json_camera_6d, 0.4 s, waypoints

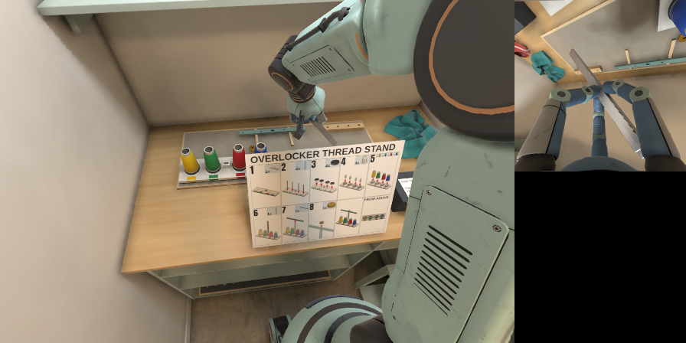R 154 -157 664, 34 17 92, -70 -60 37, 8, tips 0 -8 143, 13 5 145, -13 5 145. Base. Camera 707, 0 -59 -81
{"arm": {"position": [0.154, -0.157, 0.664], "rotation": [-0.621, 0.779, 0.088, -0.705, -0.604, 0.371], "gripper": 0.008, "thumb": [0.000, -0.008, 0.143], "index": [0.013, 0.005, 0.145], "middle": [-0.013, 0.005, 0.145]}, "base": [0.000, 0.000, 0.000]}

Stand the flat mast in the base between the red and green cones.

{"arm": {"position": [0.098, -0.154, 0.626], "rotation": [-0.837, 0.536, 0.113, -0.513, -0.840, 0.177], "gripper": 0.000, "thumb": [0.000, -0.007, 0.142], "index": [-0.007, 0.002, 0.134], "middle": [0.008, 0.002, 0.133]}, "base": [0.000, 0.000, 0.000]}
